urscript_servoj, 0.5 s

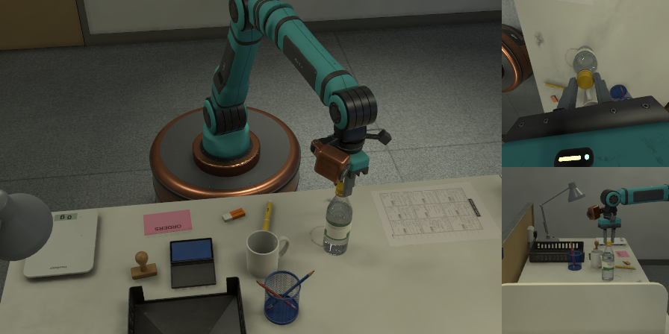R joints -16 21 72 0 87 88, 842 218 218, 0 0 -100, 95 30 0, 31. Camera 1861 -124 1191, -75 9 -66, 12 99 0
servoj([-0.2725, 0.3701, 1.2490, 0.0004, 1.5149, 1.5389])
rq_move(184)

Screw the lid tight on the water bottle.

servoj([-0.2723, 0.3709, 1.2452, -0.0001, 1.5190, 1.6750])
rq_move(149)
